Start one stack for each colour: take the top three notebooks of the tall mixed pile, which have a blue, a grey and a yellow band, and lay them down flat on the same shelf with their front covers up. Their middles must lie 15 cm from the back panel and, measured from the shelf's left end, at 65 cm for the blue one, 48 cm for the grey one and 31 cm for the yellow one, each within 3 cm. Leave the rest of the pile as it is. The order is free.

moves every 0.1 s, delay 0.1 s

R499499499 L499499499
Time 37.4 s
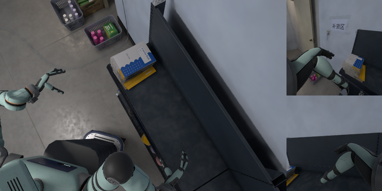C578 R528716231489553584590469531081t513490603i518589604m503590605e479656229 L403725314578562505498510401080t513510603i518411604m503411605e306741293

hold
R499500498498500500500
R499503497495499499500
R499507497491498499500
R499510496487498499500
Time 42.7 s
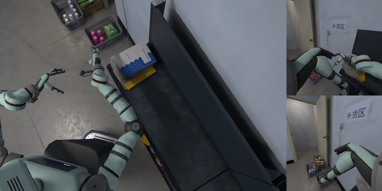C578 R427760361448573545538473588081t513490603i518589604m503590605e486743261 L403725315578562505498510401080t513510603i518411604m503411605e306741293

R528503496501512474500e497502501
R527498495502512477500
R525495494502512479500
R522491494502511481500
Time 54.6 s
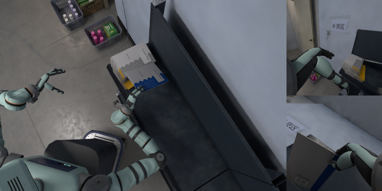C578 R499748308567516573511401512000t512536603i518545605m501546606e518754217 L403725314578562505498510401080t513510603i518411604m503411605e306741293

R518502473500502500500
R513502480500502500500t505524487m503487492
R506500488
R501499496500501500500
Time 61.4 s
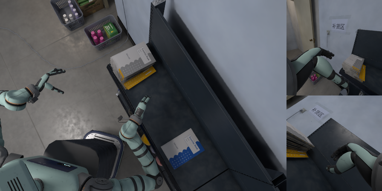C578 R501762302538570560536429560026t513520605i518559605m503559605e511772200 L403725315578562505498510401080t513510603i518411604m503411605e306741293

R478491545499496502500e485498549
R480494546e484496547
R481497547499498502500e482494545
R483500548e479492543
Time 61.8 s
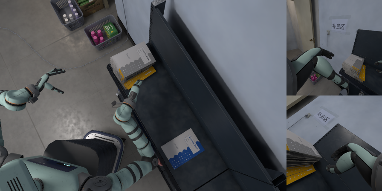C578 R491759326534572560534431564026t513520605i518559605m503559605e503770227 L403725315578562505498510401080t513510603i518411604m503411605e306741293

R484501548e478489540
R485502548499500501500
R485502548
R485502548499499502500
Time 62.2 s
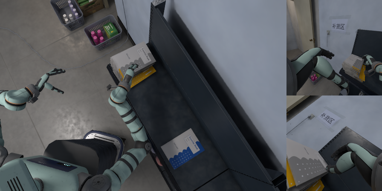C578 R484760348533574559535433566026t513520605i518559605m503559605e493765245 L403725315578562505498510401080t513510603i518411604m503411605e306740293

R485502548
R485503548500500502500
R485504546499500501500e464468535
R487505540
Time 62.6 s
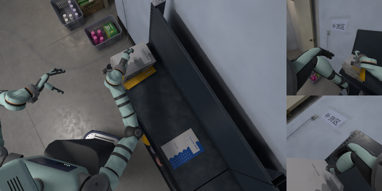C578 R479761367531575558536434567026t513520605i518559605m503559605e482757257 L403725315578562505498510401080t513510603i518411604m503411605e306740293

R489508532500500502500
R492512521500499502500
R495514511500499501500
R498512503
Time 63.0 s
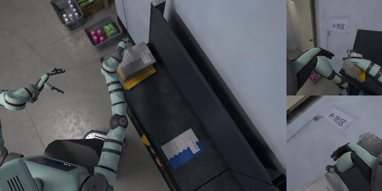C578 R474764382531576557536436567026t513520605i518559605m503559605e467744268 L403725315578562505498510400080t513510603i518411604m503411605e306740293

R500507498
hold
R501501497
hold
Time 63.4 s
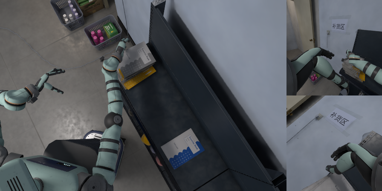C578 R473768384530576557536436567026t513520605i518559605m503559605e462743269 L403725315578562505498510401080t513510603i518411604m503411605e306740293

hold
hold
hold
R501498496
R502498495
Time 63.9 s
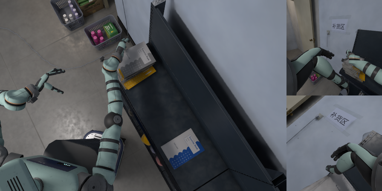C578 R473768384530577557536436568026t513520605i518559605m503559605e462743269 L403725315578562505498510400080t513510603i518411604m503411605e306741293

hold
hold
hold
R502497495
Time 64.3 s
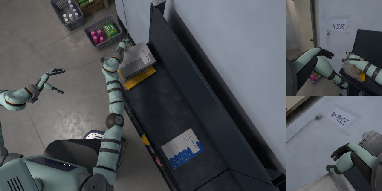C578 R474768383530577557536436568026t513520605i518559605m503559605e463744268 L403725315578562505498510401080t513510603i518411604m503411605e306741293

R504497491
R508498486e522511492
R510499482e526512489
R511499481e524514487
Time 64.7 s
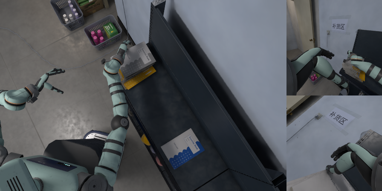C578 R476768379530577557536436567025t513521604i518559605m503559605e469747266 L403725315578562505498510400080t513510603i518411604m503411605e306741293

R511499480e521514487
R511499481
R510498482
R505495485t499497500
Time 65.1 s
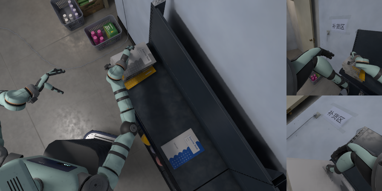C578 R481768370530577557536436568024t513522604i518559605m503559605e482755258 L403725314578562505498510401080t513510603i518411604m503411605e306741293

R501491485
R497489477503501498500t500499500
R494490468505502497500
R493495460507502496500e514524475
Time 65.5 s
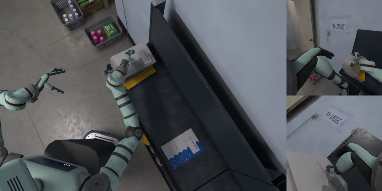C578 R480764361533574559535432565026t513520604i518559605m503559605e487761252 L403725315578562505498510400080t513510603i518411604m503411605e306741293

R492499454509502495500e513526471
R492501453510503495500e510527469
R492501453510503494500
R492502454510503494500
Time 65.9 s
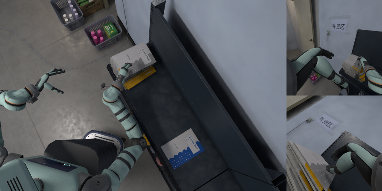C578 R477764344539564567532423555026t513520604i518559605m503559605e491770241 L403725314578562505498510401080t513510603i518411604m503411605e306740293

R492503455510503494500
R497507462511504493500e504516472
R503511472512505492500
R508514484512505492500
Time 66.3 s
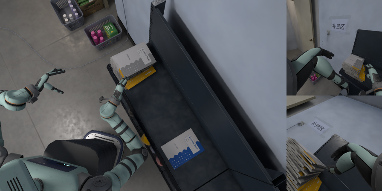C578 R475766326548548573526412540026t513520604i518559605m503559605e493779227 L403725314578562505498510401080t513510603i518411604m503411605e306741293

R511515493511504493500
R509512497508503495500
R506507497505502497500
R503503498502501498500
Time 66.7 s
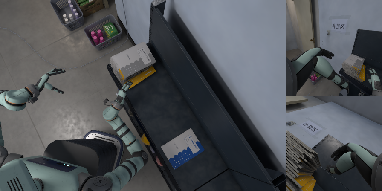C578 R479772323556533576519405526026t513520604i518559605m503559605e493782222 L403725315578562505498510400080t513510603i518411604m503411605e306741293

R501500498501501499500
hold
hold
hold
hold
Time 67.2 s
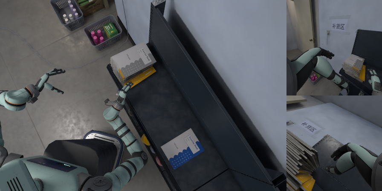C578 R480772323557531576519405525026t513520604i518559605m503559605e493783222 L403725314578562505498510401080t513510603i518411604m503411605e306741293

R499498501
hold
R499499500
hold
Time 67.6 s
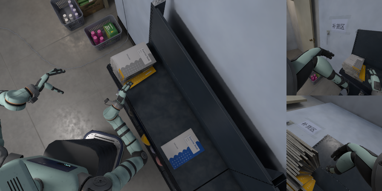C578 R480772323557531576519405525026t513520604i518559605m503559605e493783222 L403725315578562505498510401080t513510603i518411604m503411605e306741293

hold
R499494498498499502500
R498488497495499503500
R497484497493498504500
